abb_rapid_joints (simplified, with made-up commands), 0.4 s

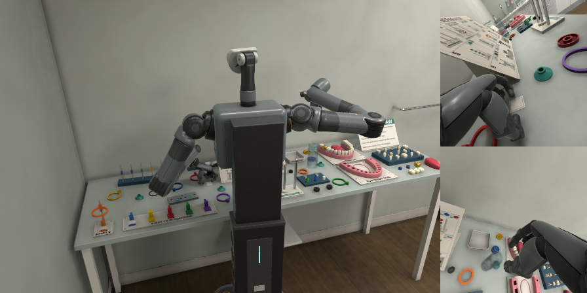R joints -41 76 47 140 65 -75 49, 419 -431 1182, 0 1 -100, 95 -32 0, 17, tips 17 23 124, 26 69 125, 6 44 75, -13 40 67. L joints -12 35 -18 121 58 -70 -45, 386 171 856, -5 -4 -100, -35 94 -2, 23, tips 17 -19 108, 26 -73 108, 6 -44 75, -13 -40 66. Torso joints 767. Base. Camera -1190 234 1754, 91 -8 -40, -11 -99 -4
T_ROB_R: MoveAbsJ [-41.0,75.8,47.5,139.6,64.6,-75.3,49.2], v10, fine, tool0;
T_ROB_R: g_MoveTo 16.5;
T_ROB_R: Set_thumb [16.9,23.4,123.8];
T_ROB_R: Set_index [25.5,69.0,124.9];
T_ROB_R: Set_middle [5.6,43.9,75.0];
T_ROB_R: Set_ring [-13.1,40.3,66.7];
T_ROB_L: MoveAbsJ [-11.5,35.3,-18.2,120.6,57.9,-69.6,-44.5], v10, fine, tool0;
T_ROB_L: g_MoveTo 22.8;
T_ROB_L: Set_thumb [17.5,-18.9,107.6];
T_ROB_L: Set_index [26.3,-72.5,108.5];
T_ROB_L: Set_middle [5.6,-43.8,74.8];
T_ROB_L: Set_ring [-13.1,-40.1,66.3];
Set_torso [767.4];
Set_base [0.0,0.0,0.0];

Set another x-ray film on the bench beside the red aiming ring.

T_ROB_R: g_MoveTo 16.4;
T_ROB_R: Set_thumb [17.2,22.9,123.7];
T_ROB_R: Set_index [25.9,68.4,124.9];
T_ROB_R: Set_middle [5.6,43.9,75.1];
T_ROB_R: Set_ring [-13.2,40.3,66.3];
T_ROB_L: MoveAbsJ [-11.6,36.4,-17.0,123.6,58.7,-71.4,-42.5], v50, fine, tool0;
T_ROB_L: g_MoveTo 19.9;
T_ROB_L: Set_thumb [17.5,-21.5,107.6];
T_ROB_L: Set_index [26.4,-72.1,109.3];
T_ROB_L: Set_middle [5.6,-43.9,75.0];
T_ROB_L: Set_ring [-13.2,-40.4,65.9];
Set_base [0.2,0.0,0.0];
